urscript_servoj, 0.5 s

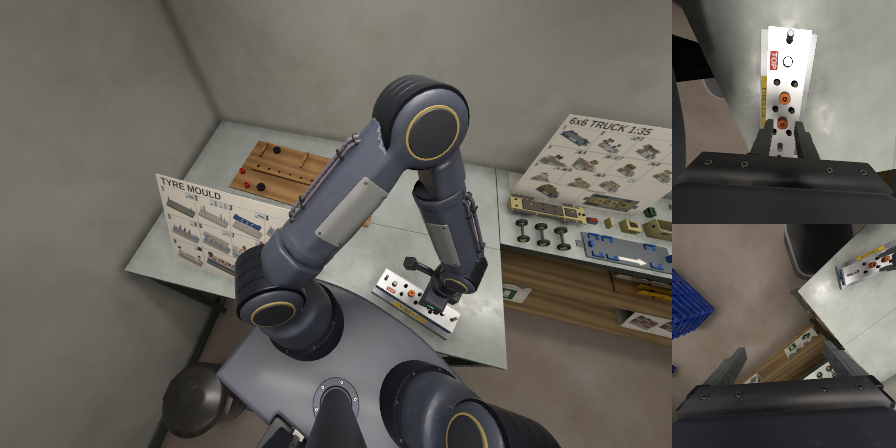R joints -16 -3 -39 97 -21 77 -4, 331 -431 1157, 1 0 -100, 29 96 0, 110. L joints -36 58 12 113 -49 34 1, 295 -73 876, 0 0 -100, 100 1 0, 30. Torso joints 582. Base. Head 35 61. Camera 26 34 1577, 39 27 -88, 57 -82 0
servoj([-0.2751, -0.0526, -0.6882, 1.6939, -0.3602, 1.3484, -0.0621]) # right
rq_move(0) # right
servoj([-0.6281, 1.0178, 0.2159, 1.9686, -0.8489, 0.5965, 0.0133]) # left
rq_move(187) # left
set_torso([0.582])
set_base([0.000, 0.000, 0.0000])
set_head([0.6032, 1.0729])

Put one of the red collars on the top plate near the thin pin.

servoj([-0.2747, -0.0524, -0.6886, 1.6925, -0.3598, 1.3493, -0.0635]) # right
servoj([-0.3652, 0.7922, 0.2007, 2.1492, -0.8963, 0.5872, -0.1870]) # left
set_base([0.000, 0.000, -0.0001])
set_head([0.6006, 1.0711])
